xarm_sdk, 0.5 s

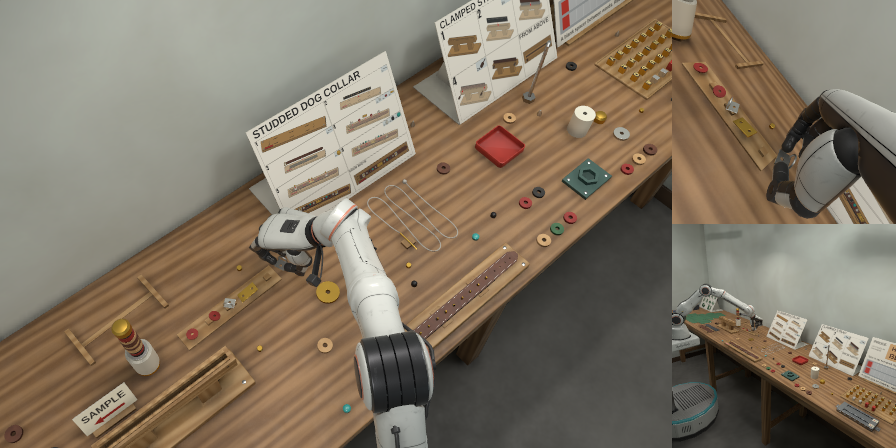R 717 -265 69, 8 2 -100, 92 39 8, 8, tips 25 45 155, 25 85 157, 9 63 95, -14 59 84, -31 58 77. Base. Camera 113 120 1361, 39 -36 -85, -68 -73 0
arm.set_servo_cartesian([716.5, -264.5, 69.3, 175.4, 0.6, 113.2])
arm.set_gripper_position(48)
arm.move_thumb(25.0, 44.9, 154.7)
arm.move_index(25.2, 84.9, 156.9)
arm.move_middle(9.0, 62.7, 95.3)
arm.move_ring(-13.8, 59.4, 84.3)
arm.move_little(-30.6, 57.9, 76.5)
base.move(0.0, 0.0, 0.0)

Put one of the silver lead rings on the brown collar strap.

arm.set_servo_cartesian([635.8, -350.2, 84.6, 175.7, 0.4, 107.2])
arm.set_gripper_position(0)
arm.move_thumb(24.9, 48.7, 153.4)
arm.move_index(25.7, 80.8, 155.0)
arm.move_middle(9.0, 62.8, 95.5)
arm.move_ring(-13.9, 59.6, 84.1)
arm.move_little(-30.2, 57.9, 76.7)
base.move(-0.2, 0.0, 0.0)
